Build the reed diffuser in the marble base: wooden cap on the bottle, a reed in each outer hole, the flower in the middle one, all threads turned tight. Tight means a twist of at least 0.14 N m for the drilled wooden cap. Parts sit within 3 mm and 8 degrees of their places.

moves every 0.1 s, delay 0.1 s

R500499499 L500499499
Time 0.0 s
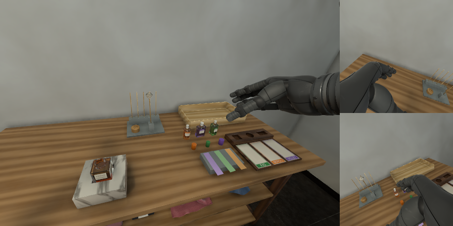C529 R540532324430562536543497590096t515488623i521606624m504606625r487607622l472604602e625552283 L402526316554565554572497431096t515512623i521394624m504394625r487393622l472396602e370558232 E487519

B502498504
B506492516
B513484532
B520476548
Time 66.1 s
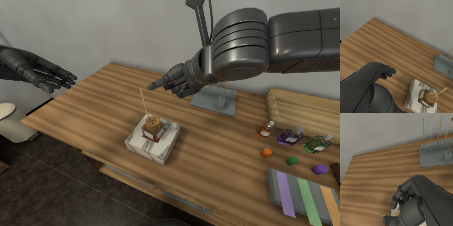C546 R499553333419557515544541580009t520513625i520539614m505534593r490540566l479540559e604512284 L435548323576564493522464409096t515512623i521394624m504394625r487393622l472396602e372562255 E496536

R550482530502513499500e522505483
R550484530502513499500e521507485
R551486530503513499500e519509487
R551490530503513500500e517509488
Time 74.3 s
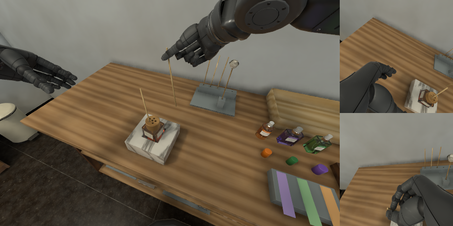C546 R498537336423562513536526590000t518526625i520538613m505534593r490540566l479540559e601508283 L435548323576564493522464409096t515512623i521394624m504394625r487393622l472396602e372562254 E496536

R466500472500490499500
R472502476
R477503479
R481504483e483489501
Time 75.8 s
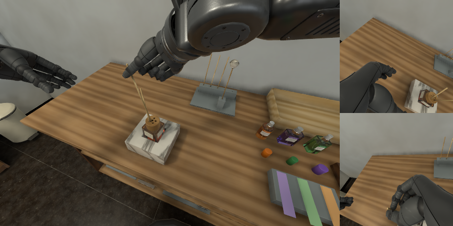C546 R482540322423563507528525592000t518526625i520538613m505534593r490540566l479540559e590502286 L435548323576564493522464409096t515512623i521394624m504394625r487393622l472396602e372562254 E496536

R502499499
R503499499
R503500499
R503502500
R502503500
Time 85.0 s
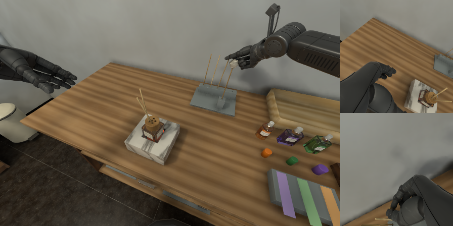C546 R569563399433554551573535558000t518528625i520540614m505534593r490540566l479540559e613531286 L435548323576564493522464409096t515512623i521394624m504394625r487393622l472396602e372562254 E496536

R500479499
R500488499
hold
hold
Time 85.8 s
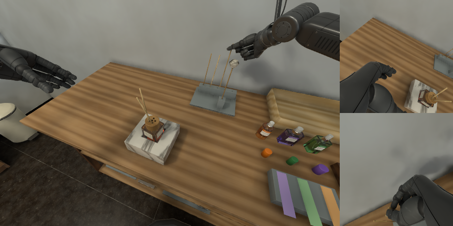C546 R566554396431553549571536561000t518528625i520540613m505534593r490540566l479540559e613528285 L435548323576564493522464409096t515512623i521394624m504394625r487393622l472396602e372562254 E496536

R458475470500490503500e500489495
R455476469500489503500e499488495
R453479467499488503500e498489496
R453481467499488503500e496492500
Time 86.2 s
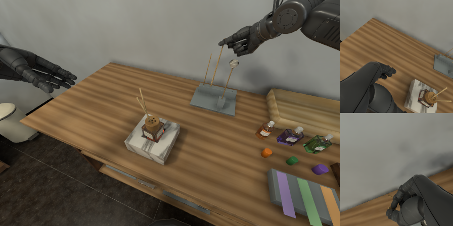C546 R549545385423551539561538569000t518528625i520540613m505534593r490540566l479540559e613524283 L435548323576564493522464409096t515512623i521394624m504394625r487393622l472396602e372562254 E496536

R452484466499488503500e496493500
R452487467500488503500e495493501
R451491466500488503500e493493503
R450493466500488504500e492495505
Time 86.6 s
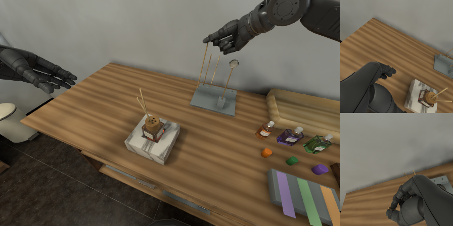C546 R530539372416548526548541578000t518528625i520540613m505534593r490540566l479540559e611521283 L435548323576564493522464409096t515512623i521394624m504394625r487393622l472396602e372562254 E496536

R450495465499488504500e491495506
R451497465499488503500e489494507
R450497465500488503500e486492508
R451497466500489503500
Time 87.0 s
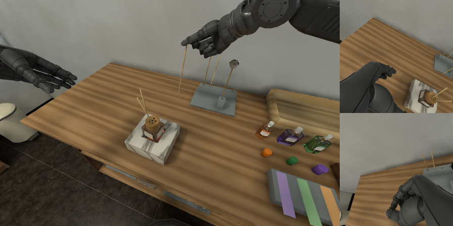C546 R511538358411545512533543584000t518528625i520540613m505534593r490540566l479540559e607519286 L435548323576564493522464409096t515512623i521394624m504394625r487393622l472396602e372562254 E496536

R455498466500489503500
R462499466500490503500
R476502468499493502500
R486503469
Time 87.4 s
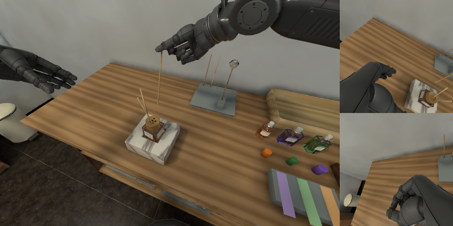C546 R494538345409541500520544587000t518528625i520540613m505534593r490540566l479540559e603517288 L435548323576564493522464409096t515512623i521394624m504394625r487393622l472396602e372562254 E496536

R496505473e504494493
R500505477
R502503486
hold
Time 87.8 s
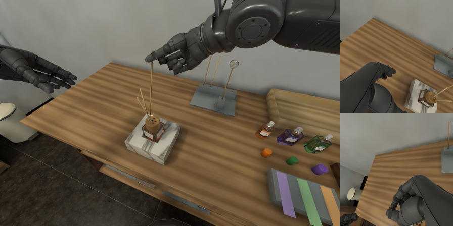C546 R492540335409541498519545587000t518528625i520540613m505534593r490540566l479540559e604515286 L435548323576564493522464409096t515512623i521394624m504394625r487393622l472396602e372562254 E496536

hold
hold
hold
hold
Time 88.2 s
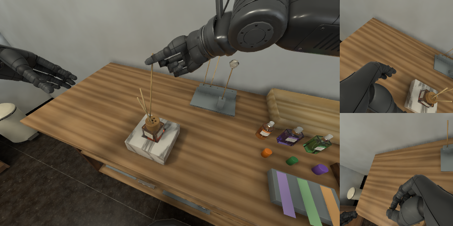C546 R492540335409541498519545587000t518528625i520540613m505534593r490540566l479540559e604515286 L435548323576564493522464409096t515512623i521394624m504394625r487393622l472396602e372562254 E496536

hold
R502499499
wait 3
R502500500
R502500501
R502502501
R501502499
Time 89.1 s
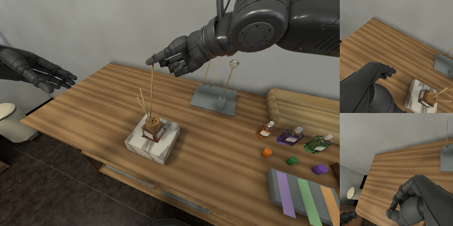C546 R492540335409541498519545587000t518528625i520540613m505534593r490540566l479540559e605516286 L435548323576564493522464409096t515512623i521394624m504394625r487393622l472396602e372562254 E496536

R500504498
R500504498
R500505498
R501504498
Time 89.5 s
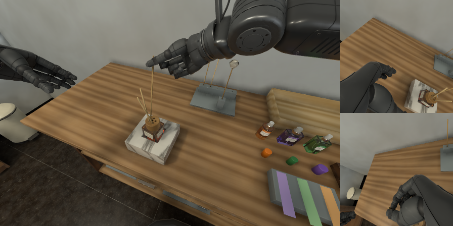C546 R492542335409541498518545587000t518528625i520540613m505534593r490540566l479540559e605516286 L435548323576564493522464409096t515512623i521394624m504394625r487393622l472396602e372562254 E496536

R501502499
hold
hold
hold
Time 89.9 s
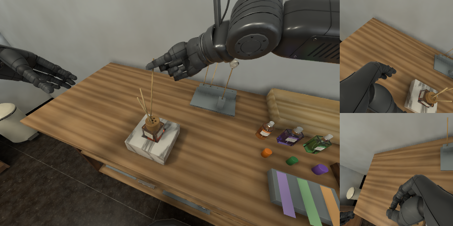C546 R492543335409541498519545587000t518528625i520540613m505534593r490540566l479540559e605517287 L435548323576564493522464409096t515512623i521394624m504394625r487393622l472396602e372562254 E496536

R500504498
R500511497
R499521496
R498527496e500507505
R497532495e498509507
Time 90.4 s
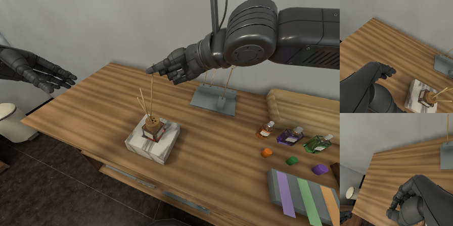C546 R491549334409541498519545587000t518528625i520540613m505534593r490540566l479540559e605519288 L435548323576564493522464409096t515512623i521394624m504394625r487393622l472396602e372562254 E496536

R497532494e498511508
R498527494e500511507
R499519496e499509506
R500510498e500504503
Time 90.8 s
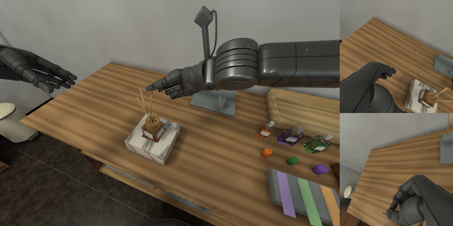C546 R490560332409541498518545587000t518528625i520540613m505534593r490540566l479540559e604522290 L435548323576564493522464409096t515512623i521394624m504394625r487393622l472396602e372562254 E496536

hold
hold
hold
Rt505482500i500500501
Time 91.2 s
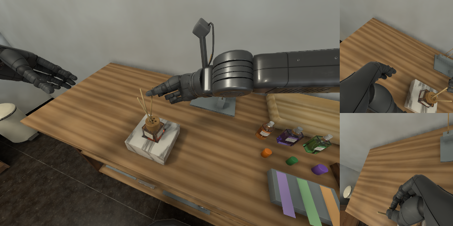C546 R490562333409541498518545587000t518528625i520539613m505534593r490540566l479540559e604523291 L435548323576564493522464409096t515512623i521394624m504394625r487393622l472396602e372562254 E496536

Rt509476498
Rt511476498i500501502
Rt500490498i500501500
Rt494503500
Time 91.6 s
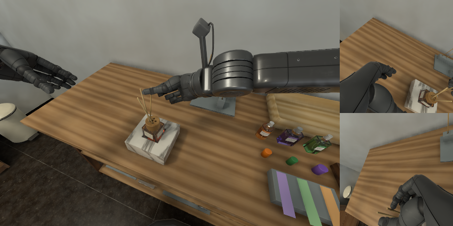C546 R490562333409541498518545587018t528504623i520540615m505534593r490540566l479540559e604523291 L435548323576564493522464409096t515512623i521394624m504394625r487393622l472396602e372562254 E496536

Rt493508501i500500499
Rt496507501
hold
Rt499502500
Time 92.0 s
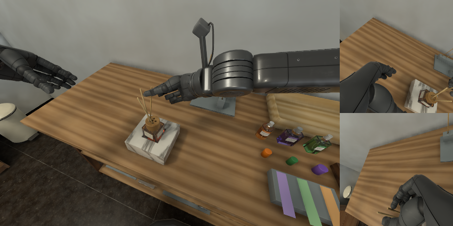C546 R490562333409541498518545587011t520511625i520540614m505534593r490540566l479540559e604523291 L435548323576564493522464409096t515512623i521394624m504394625r487393622l472396602e372562254 E496536

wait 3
R508493496
R516487494
R526480499501501500500
R533477508501503499500
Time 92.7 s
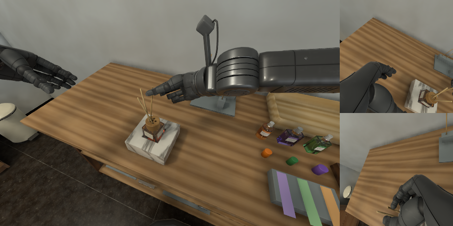C546 R493559331409541498519545587009t520513624i520540614m505534593r490540566l479540559e609523287 L435548323576564493522464409096t515512623i521394624m504394625r487393622l472396602e372562254 E496536

R539474520501505498500e521498478
R542472528501505498500e518499480
R544471533501506497500
R545471533501506497500
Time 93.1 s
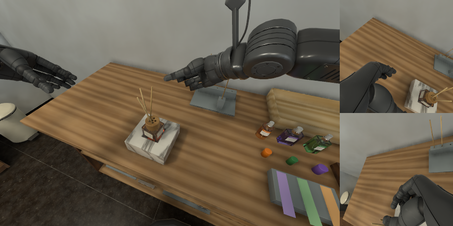C546 R508550340410543504525543587009t520512624i520540614m505534593r490540566l479540559e616522279 L435548323576564493522464409096t515512623i521394624m504394625r487393622l472396602e372562254 E496536

R545474533501507497500
R546477534501507497500
R547482535501507497500e505501494
R548487535501507497500
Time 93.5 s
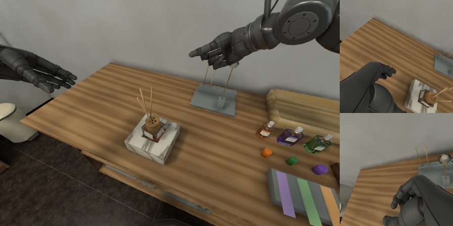C546 R523541352412546512533541585009t520512624i520540614m505534593r490540566l479540559e618524277 L435548323576564493522464409096t515512623i521394624m504394625r487393622l472396602e372562254 E496536

R549493536501508497500
R549499537501508497500
R548505537501507497500
R548509536501507497500e500505503
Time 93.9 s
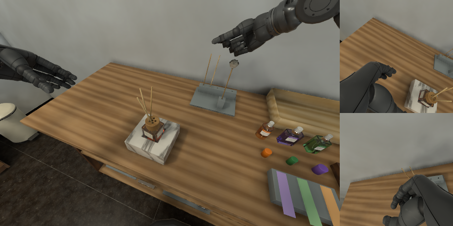C546 R544538369416550521544539581009t520512624i520540614m505534593r490540566l479540559e620526277 L435548323576564493522464409096t515512623i521394624m504394625r487393622l472396602e372562254 E496536

R547513535501507497500
R545515535501507497500
R538522537501506498500
R527530538501506498500
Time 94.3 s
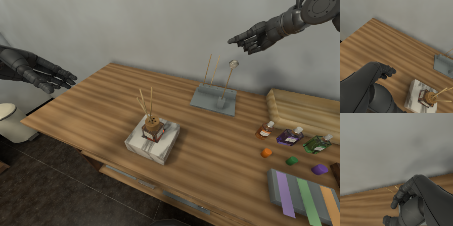C546 R562544383420553529552537577009t520512624i520540614m505534593r490540566l479540559e618529280 L435548323576564493522464409096t515512623i521394624m504394625r487393622l472396602e372562254 E496536

R508540536
R492544531e482512524
R483541525
R484532519
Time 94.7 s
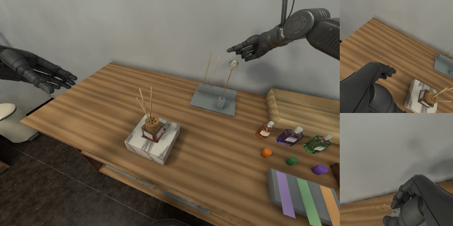C546 R566558396422554532555536575009t520513624i520540614m505534593r490540566l479540559e614534286 L435548323576564493522464409096t515512623i521394624m504394625r487393622l472396602e371562254 E496536

R487522514
R490514511
R494507506
hold
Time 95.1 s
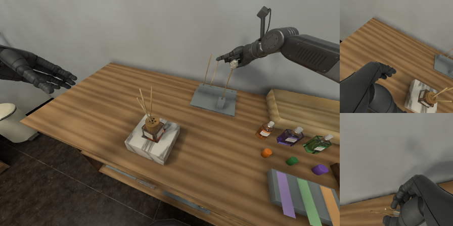C546 R561568402422554532555535575009t520512624i520540614m505534593r490540566l479540559e609537292 L435548323576564493522464409096t515512623i521394624m504394625r487393622l472396602e372562254 E496536

hold
hold
Rt500516500
hold
hold
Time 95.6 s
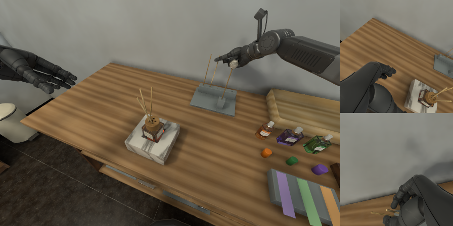C546 R560569403422554532556535575002t520520625i520540614m505534593r490540566l479540559e608537293 L435548323576564493522464409096t515512623i521394624m504394625r487393622l472396602e372562254 E496536

hold
Rt500503500i500499500
Rt499504500
Rt499506499i500498499
Rt499506499i500497499
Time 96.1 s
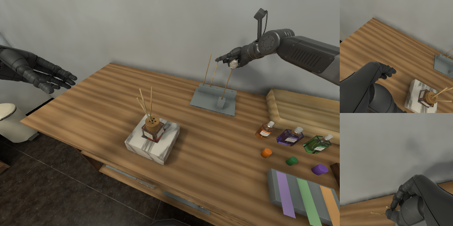C546 R560569403422554532556535575000t519528625i520540615m505534593r490540566l479540559e608537293 L435548323576564493522464409096t515512623i521394624m504394625r487393622l472396602e372562254 E496536

Rt499505499i499496498
Rt499504499i500496497
R500499500
hold
R500499499
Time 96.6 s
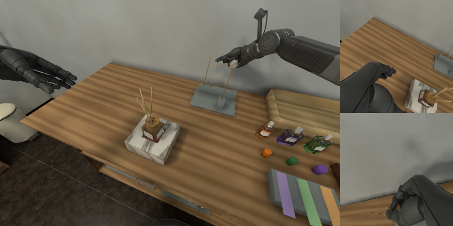C546 R560569403422554532556535575000t519527625i520539614m505534593r490540566l479540559e608537293 L435548323576564493522464409096t515512623i521394624m504394625r487393622l472396602e372562254 E496536

hold
R500498499
R500492499
R500485499
R501476499
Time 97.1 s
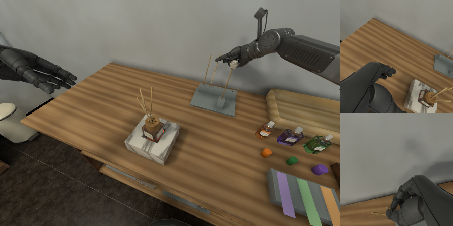C546 R560567403422554532556535575000t519527625i520539614m505534593r490540566l479540559e608537293 L435548323576564493522464409096t515512623i521394624m504394625r487393622l472396602e372562254 E496536

R501472499
R500473499
R500480498
R500487499
